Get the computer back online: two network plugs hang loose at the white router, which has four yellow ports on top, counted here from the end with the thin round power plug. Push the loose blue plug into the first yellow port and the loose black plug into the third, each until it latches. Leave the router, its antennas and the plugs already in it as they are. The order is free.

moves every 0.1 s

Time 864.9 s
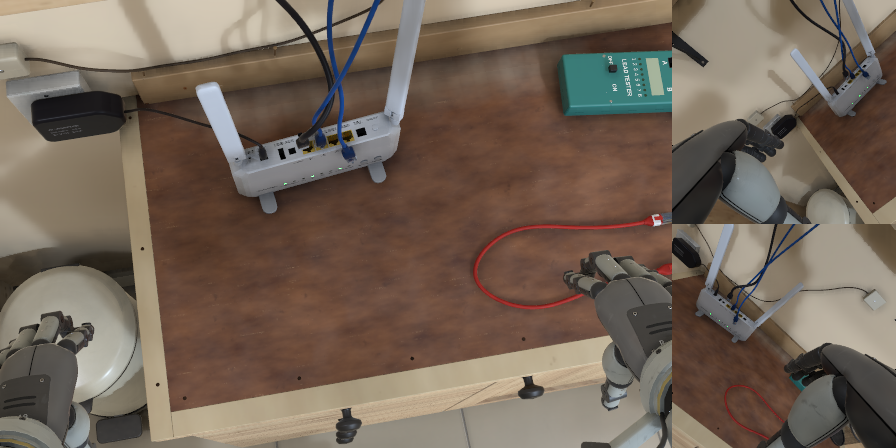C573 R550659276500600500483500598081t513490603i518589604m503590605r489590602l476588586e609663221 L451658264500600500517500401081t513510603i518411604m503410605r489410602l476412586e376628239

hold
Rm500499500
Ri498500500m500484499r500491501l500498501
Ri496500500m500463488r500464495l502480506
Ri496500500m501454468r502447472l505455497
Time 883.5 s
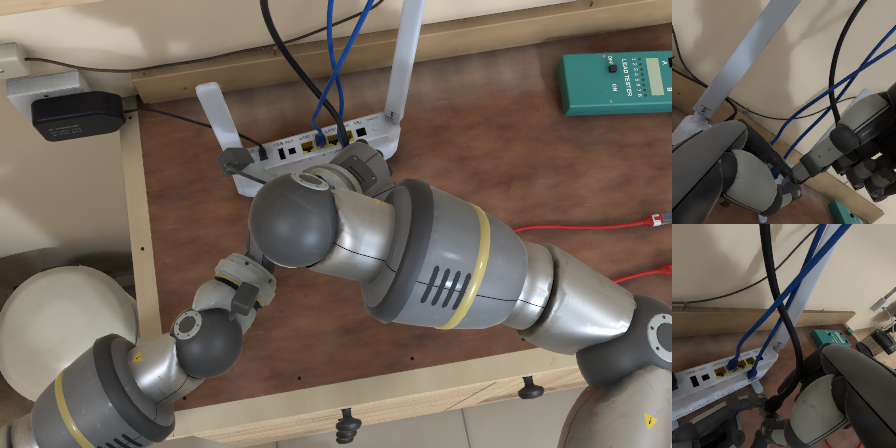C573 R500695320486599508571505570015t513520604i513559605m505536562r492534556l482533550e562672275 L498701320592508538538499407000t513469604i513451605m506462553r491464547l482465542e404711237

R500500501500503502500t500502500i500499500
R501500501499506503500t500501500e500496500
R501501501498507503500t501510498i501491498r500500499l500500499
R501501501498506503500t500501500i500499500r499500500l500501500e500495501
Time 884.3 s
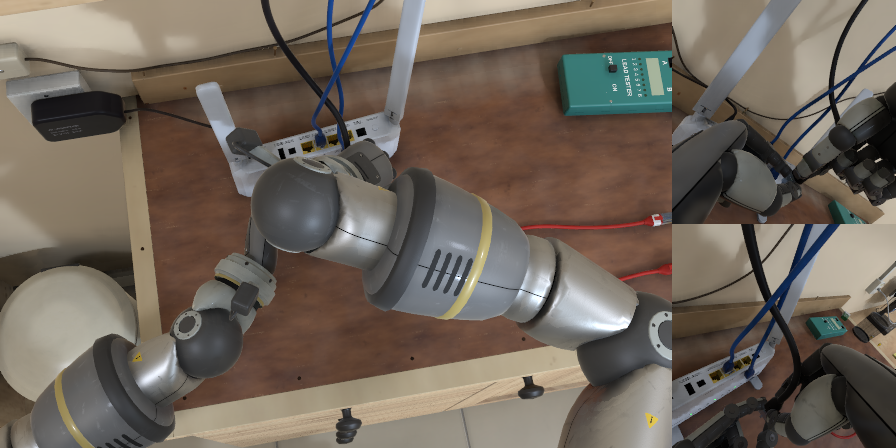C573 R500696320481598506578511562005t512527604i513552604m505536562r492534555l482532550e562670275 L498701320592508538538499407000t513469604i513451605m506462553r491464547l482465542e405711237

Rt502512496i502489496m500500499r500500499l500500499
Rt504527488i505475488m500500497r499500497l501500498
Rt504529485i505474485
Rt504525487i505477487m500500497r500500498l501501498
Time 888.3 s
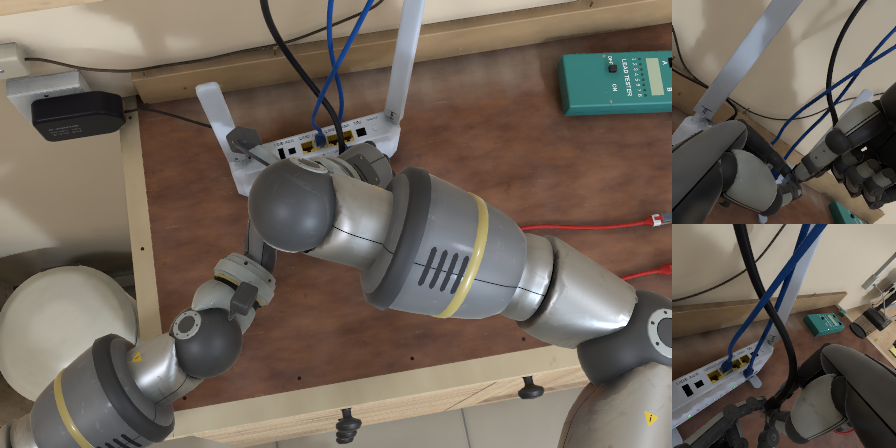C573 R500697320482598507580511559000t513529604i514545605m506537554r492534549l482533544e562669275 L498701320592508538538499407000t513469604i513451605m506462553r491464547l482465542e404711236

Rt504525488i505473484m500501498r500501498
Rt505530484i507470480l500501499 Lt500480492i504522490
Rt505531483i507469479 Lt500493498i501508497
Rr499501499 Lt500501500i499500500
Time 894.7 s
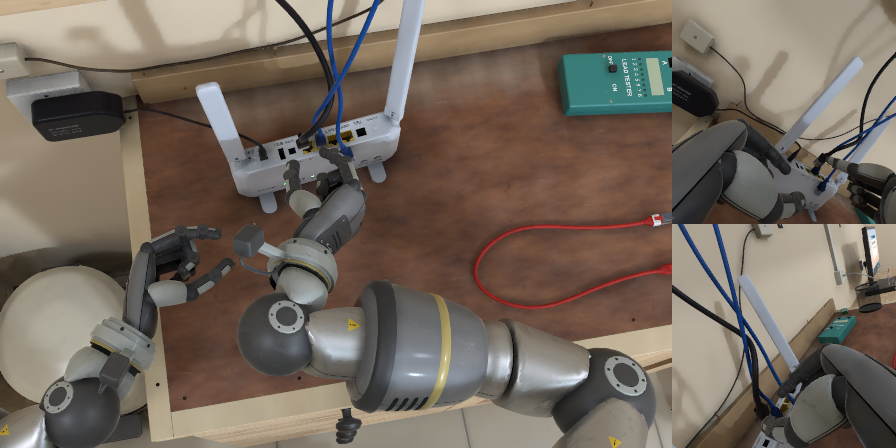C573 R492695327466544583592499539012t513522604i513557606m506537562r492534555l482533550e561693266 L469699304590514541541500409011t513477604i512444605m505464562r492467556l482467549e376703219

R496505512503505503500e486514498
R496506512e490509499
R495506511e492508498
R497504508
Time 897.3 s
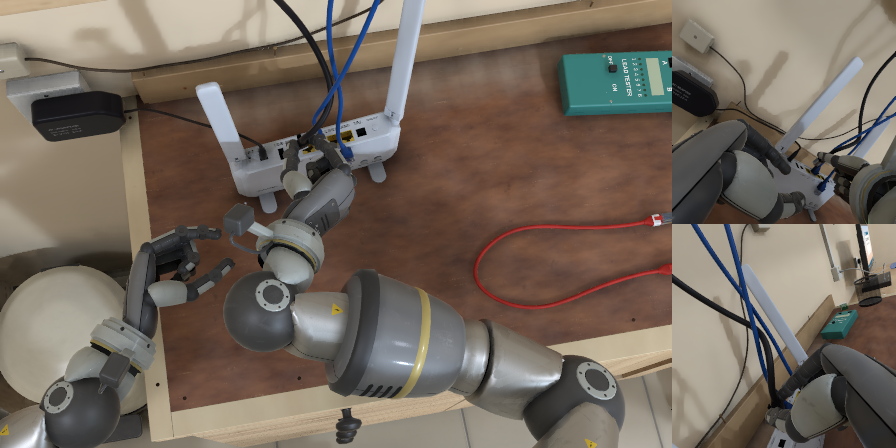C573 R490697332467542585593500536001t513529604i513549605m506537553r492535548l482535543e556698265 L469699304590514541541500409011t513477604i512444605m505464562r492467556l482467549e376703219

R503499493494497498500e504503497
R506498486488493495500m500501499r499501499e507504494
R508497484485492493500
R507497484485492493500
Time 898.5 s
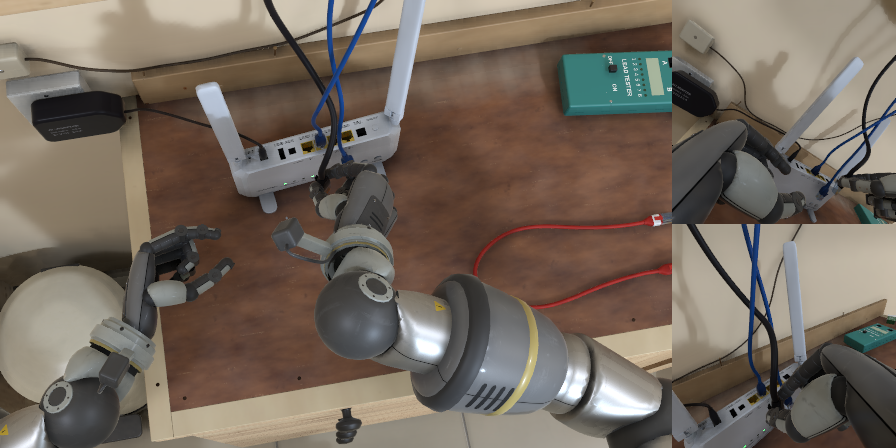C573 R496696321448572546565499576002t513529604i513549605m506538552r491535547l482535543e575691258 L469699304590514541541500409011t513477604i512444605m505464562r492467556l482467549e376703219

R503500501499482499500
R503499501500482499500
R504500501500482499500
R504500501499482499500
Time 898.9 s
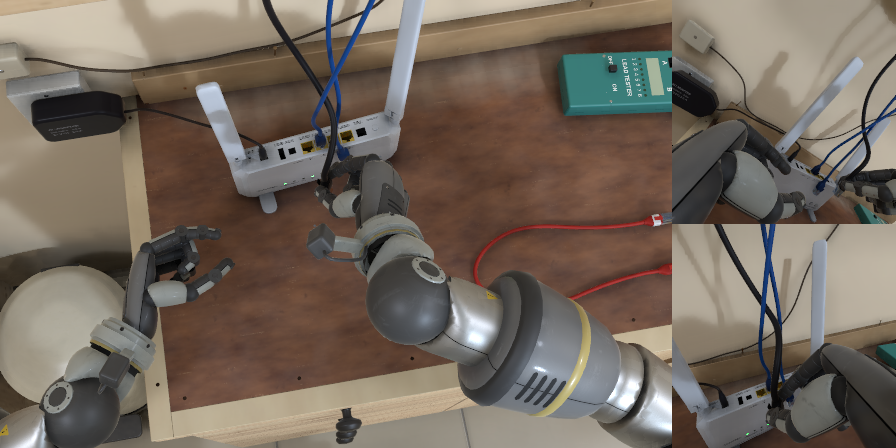C573 R497696321439573530543498590002t513529604i513549605m506538552r491535547l482535543e583686254 L469699304590514541541500409011t513477604i512444605m505464562r492467556l482467549e376703219

R503499502499482499500
R502499501500482499500 L501500501
R503500501500482499500 L509500505500500499500
R503500501499482499500 L517501510
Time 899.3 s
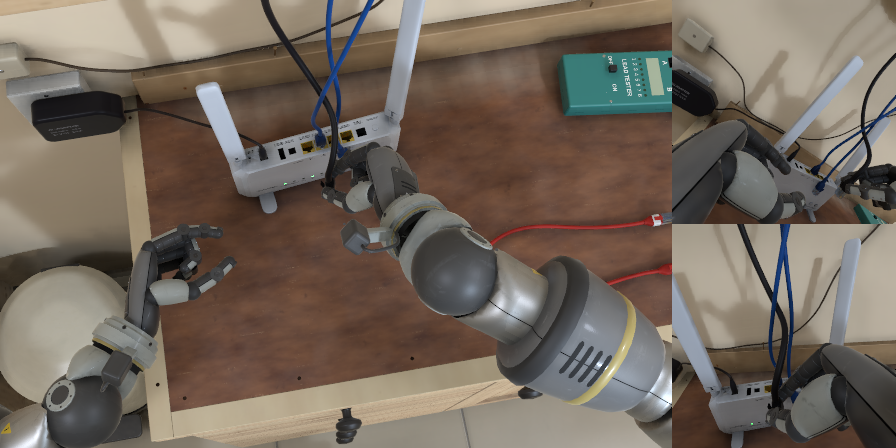C573 R498696321435575512517499599002t513529604i513549605m506538552r491535547l482535543e589681251 L470699304590514541541500409011t513477604i512444605m505464562r492467556l482467549e377704220

R503500502499482499500 L522501513501501499500
R503500502500482499500e505487500 L522501513501501498500e519506516
R503500501500482499500 L521501513
R503499501500482499500 L521501513500501499500
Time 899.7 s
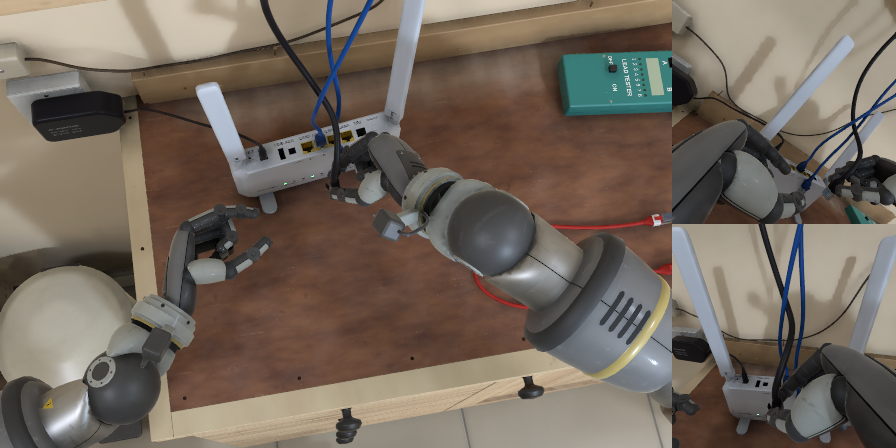C573 R499696321435576494491499600002t513529604i513549605m506538552r491535547l482535543e591677250 L479699310591511540540500408011t513477604i512444605m505464562r492467556l482467549e386707227

R502500501500482499500 L522502512500501499500
R501500502500481499500 L522501512501501499500
R501499501499481499500 L521501513501501498500
R501499501499483499500 L519501512e519502512
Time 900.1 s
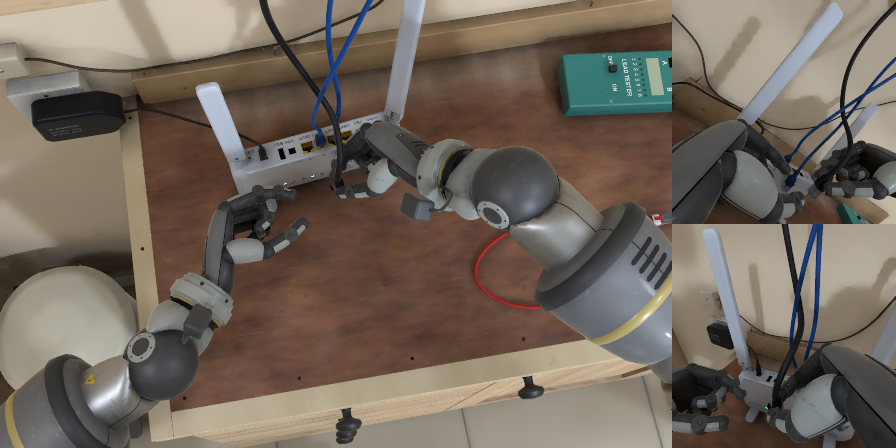C573 R500696321440576477465500593002t513529604i513549605m506538552r491535547l482535543e589676253 L489700316592509538538500408011t513477604i512444605m505464562r492467556l482467549e395710232

R501500500500489499500 L513501507
hold
hold
hold
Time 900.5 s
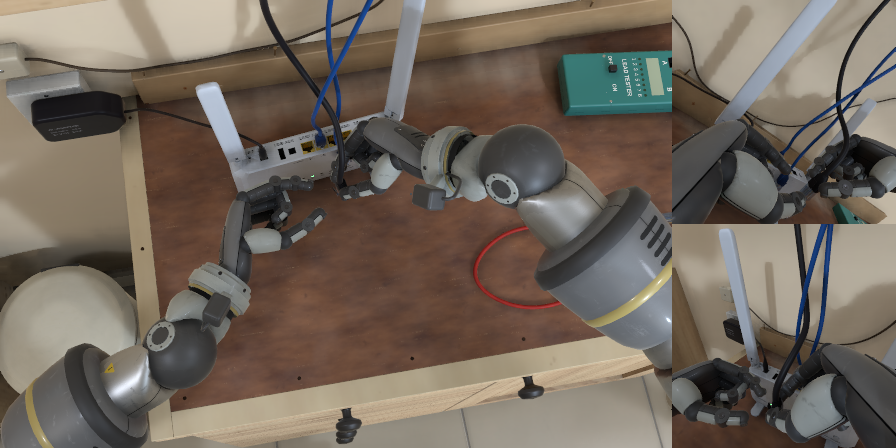C573 R501696321443577471456501590002t513529604i513549605m506538552r491535547l482535543e588677254 L492700317592509538538500408011t513477604i512444605m505464562r492467556l482467549e398710234

hold
L505500501500497500500
L510501502500493500500
R500500500 L513501503500492500500
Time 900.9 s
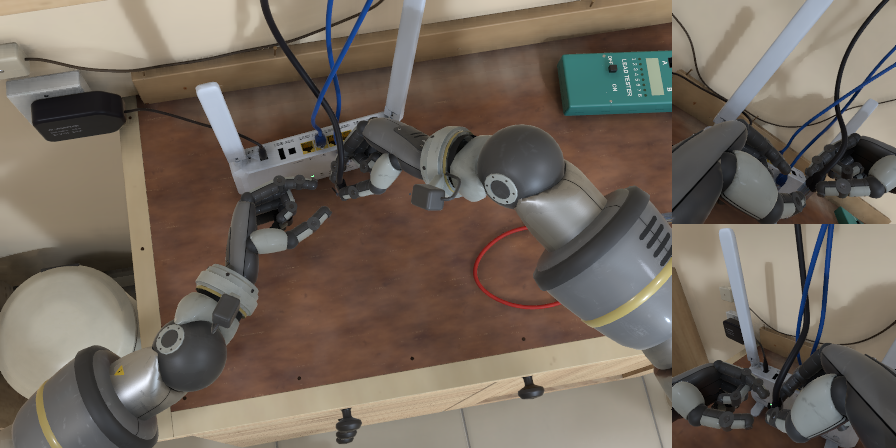C573 R501696321443577471456501590002t513529604i513549605m506538552r491535547l482535543e588677254 L494700318590509542543500410011t513477604i512444605m505464562r492467556l482467549e402712234

L512501503500492500500
L511502503500491500500
L511501503500491500500
Rt503520492i504478490r500501500
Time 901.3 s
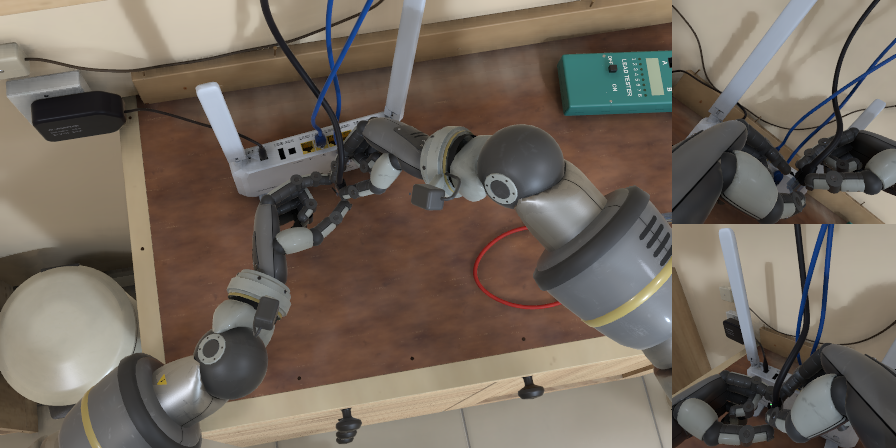C573 R501696321443577471456501590002t513529604i513549605m506538552r491535547l482535543e587677254 L499701320584509553554500416011t513477604i512444605m505464562r492467556l482467549e412717233

Rt502512496i502486495 L503500500
L500501500
hold
Rt499514495i503485494 Lt500499500i500501500
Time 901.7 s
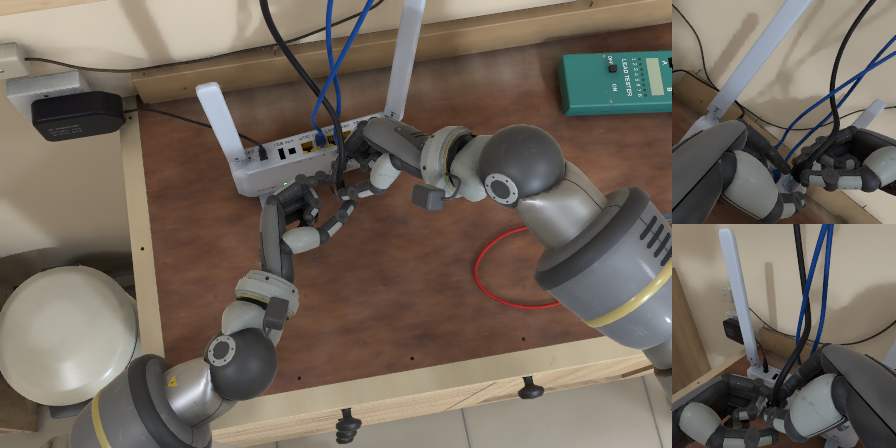C573 R501696321443577471456501590003t515528604i513549606m506538552r491536547l482535543e588677254 L499701320584509554554500416011t513477604i512444605m505464562r492467556l482467549e413717233

Ri503484494 L499500500500504500500t500496499i500503499e490494504
Rt499515495 L498500500500509500500t501488497i502511497m500500498r500500498l500500499
Rt499516495i503483493 L498500500500507500500t500499500i500502500m501500500r500499500l500500501
Rt499516494 Lt500504501i500500501m500500501
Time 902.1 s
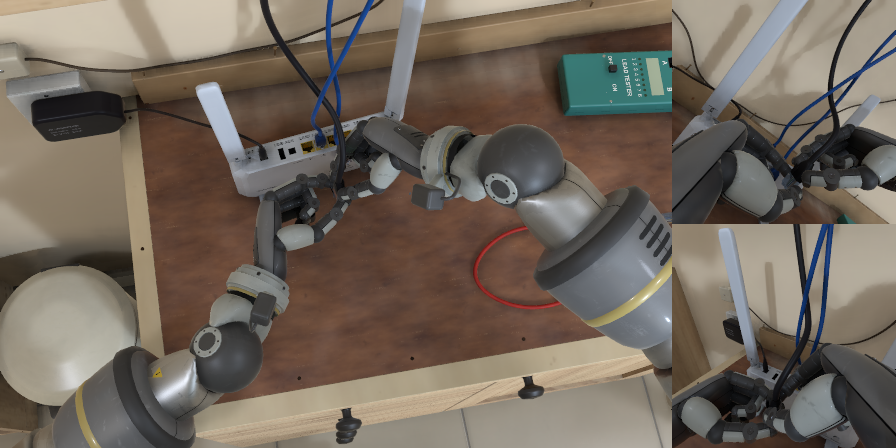C573 R501696321443577471456501590003t515529604i515549606m506538552r491536547l482535543e588677254 L499701320588509547548500412003t513472603i514450604m505464561r492466555l482467549e409714235

Rt499517494i502482492 Lt500497500i500502500m500500501l501500500
Ri499481491 Lt502483494i503516494m500500498r500500498l501500498
Rt500520492i496480490 Lt503472488i505526487
Rt502522491i494481491 Lt503476488i504523487m500500497r500500498l500500498
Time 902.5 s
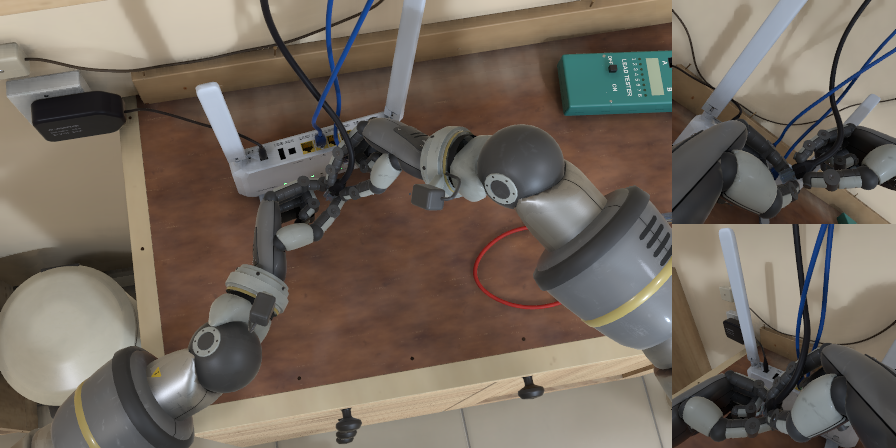C573 R501696321443577471456501590001t511529604i520547605m506538552r491536547l482535543e588677254 L499701319588509547547500412000t513465602i515455602m505464561r492466554l482467548e409714235

Rt505524489i498477488 Lt503483492i503516492m500500497r500500498l500500498
Rt507526487i501473485 Lt503481490i503518491r500500498
Rt508528487i503472484 Lm500500497r500500498l501500498
Lt503478489i504521489r500500498
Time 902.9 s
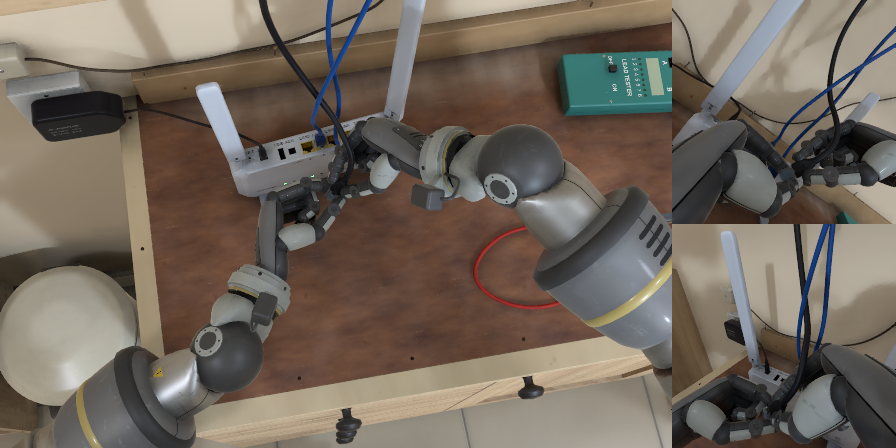C573 R500695321442576471456500590000t507530603i515548605m506538552r491536547l482535543e587677255 L499701319588509547547499412000t513465601i515455603m505464557r492466552l482467546e409714235

Ri504472484 Li504522488m500500497r500500498l500500498
L498498500
Lt503477488m500500498r500500498l500500498
hold
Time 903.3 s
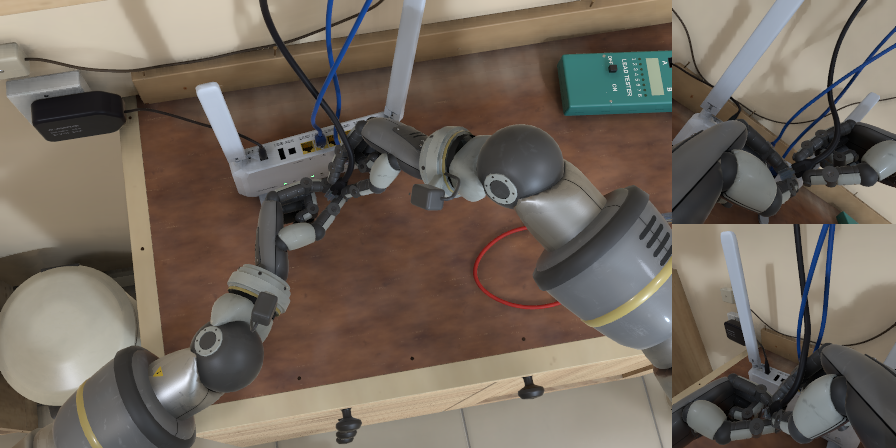C573 R500695321442576471456500590000t507530603i515548605m506538552r491536547l482535543e587677255 L499701320588509547547499412000t513465602i514456603m505463554r492466549l482467544e409714235

hold
L500500500500500500500i505522488m500499499r500499499l500499499
hold
hold
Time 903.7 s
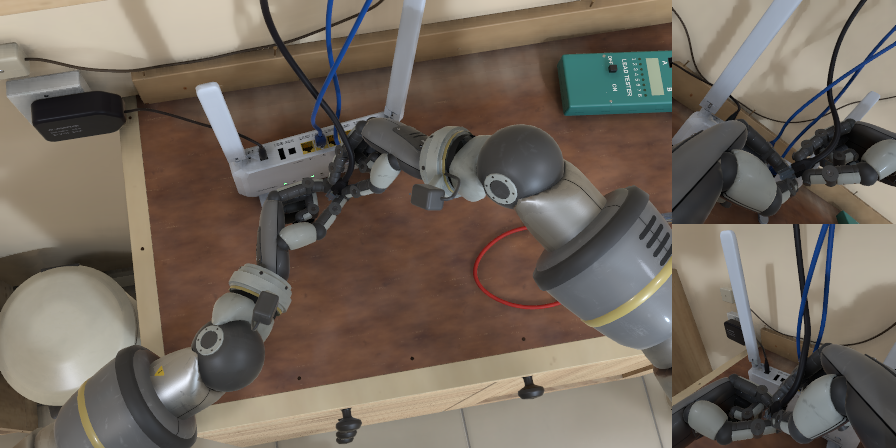C573 R500696321442576471456501590000t506530603i515547605m506538552r491536547l482535543e587677255 L500702320588509547547499412000t513464602i514456603m506463553r492465548l482466543e409714235

hold
Lt503479489i504521489r500499499l500499500
Lt502490496i502510496
Lt500501500i500501500r500501500l500501500
Li500500499r500501501l500501500
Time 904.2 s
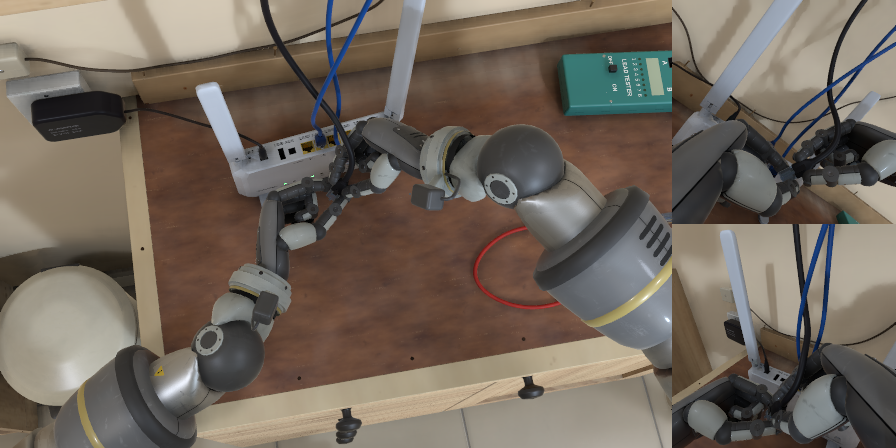C573 R501696321442576471456501590000t506530603i515547605m506538552r491536547l482535543e587677255 L500702320588509547547499412000t513467603i514454604m506462553r492465548l482466543e409714235

Li500500499
Lt500500499i500501499
Lt500501500i500500499
Lt500507500i500495500m500500501r500500501l500500501
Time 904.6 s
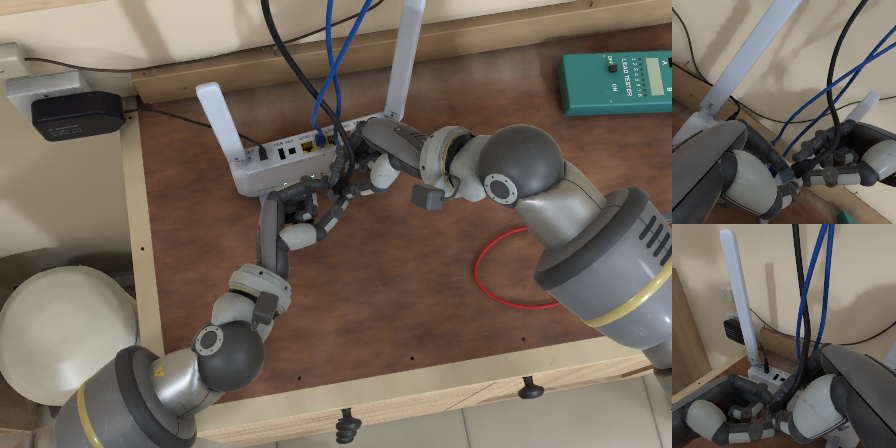C573 R501696321442576471456501590000t506530603i515547605m506538552r491536547l482535543e587677255 L500702320588509547547499412000t513468602i514451603m506462553r492466548l482466543e409714235

Lt500510501i499492501m500501504r500500503l500500503
Ri504472485 Lt500509502i499491502m500501503l501501505
Rt508519493i503480491 Li499492502m500501506
Rt507513496i501486494 Li500497501r500500502l500500503
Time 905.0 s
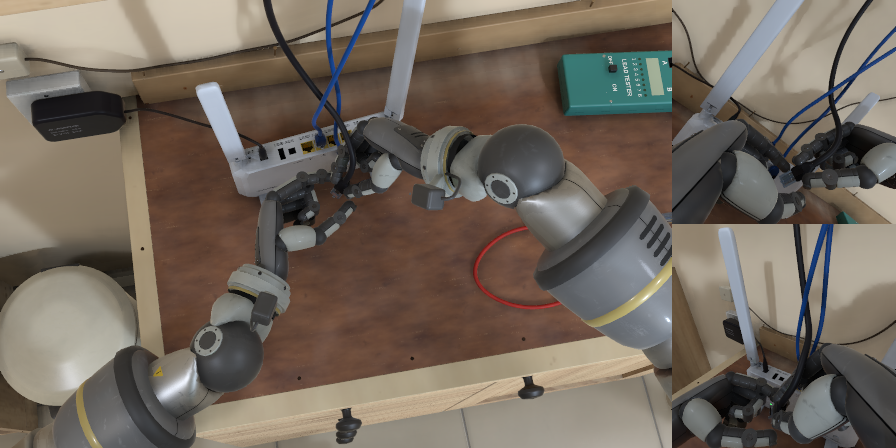C573 R501696321443577471456501590001t507529604i513548606m506538552r491536547l482535543e587677254 L499701320588509547547499412013t512478604i513440606m506464559r492466551l482467548e409714235

Ri502486494 Li500502500m500500504l500500501
Rt506515496 Lr500500502l500500501
Lm500500502l500500501
Lr500501503l500500502
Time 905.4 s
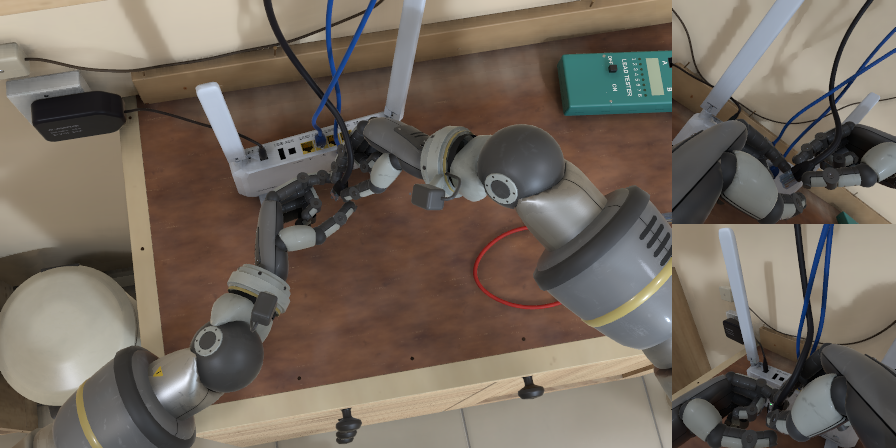C573 R501696321443577471456501590003t511528605i514548606m506538552r491536547l482535543e588677254 L499701320588509547547499412012t513478604i513443606m506464562r492466553l482467549e409714235

Rt501516495 L499499499499498502500t500499500i500501500r500500502l500500501
L497498499498494505500
L497497498497492507500
L498497498496492507500
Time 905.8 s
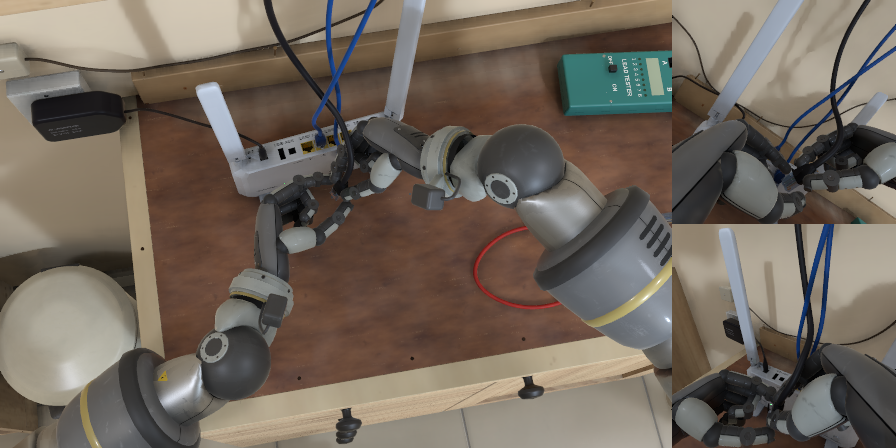C573 R501696321443577471456501590003t510528605i514548606m506538552r491536547l482535543e588677254 L498701319583517554554500416011t513477604i513443606m506464562r492466555l482467550e410714236

L498499499497495505500
hold
hold
Li500502500
L501499501t500497500i500505500
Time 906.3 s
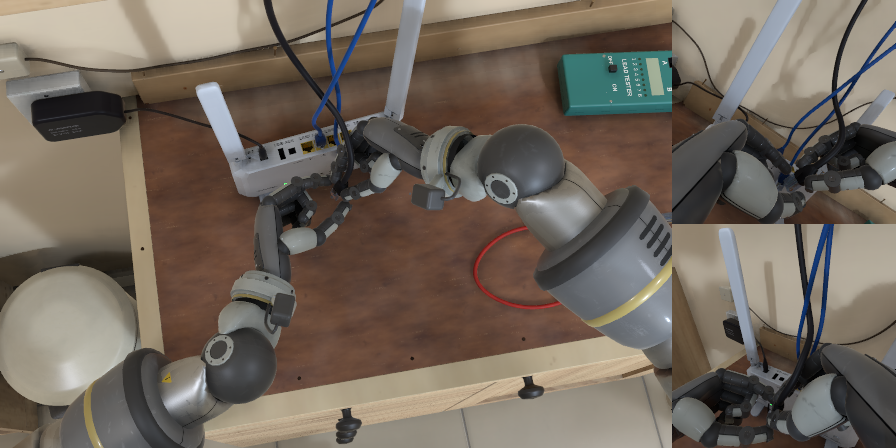C573 R501696321443577471456501590003t510528605i514548606m506538552r491536547l482535543e587677255 L498701319581520556557500418010t513477604i513444606m506464562r492466555l482467550e411713237

Lt500496500i500506500
Rt500515494 Lt500496500i501506500
Lt500496500i501506500
Lt500496500i501506500
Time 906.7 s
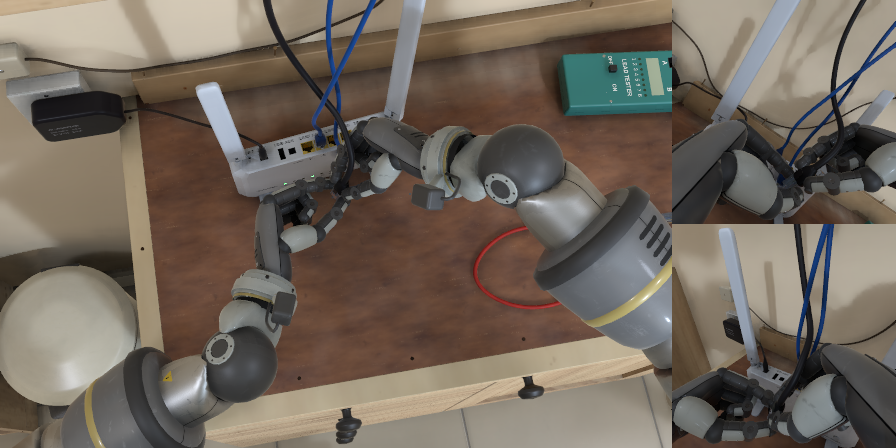C573 R501696321443577471456501590002t509528604i514548605m506538552r491536547l482535543e587677255 L498701319581520556557500418003t513473605i513451606m506464562r492466555l482467550e411713237

Lt500498500i500502499
Lt501490497i502512495m500499499
Lt502479491i504522489m500500498r500500497l501500498
Lt504472486i506529484m500500497
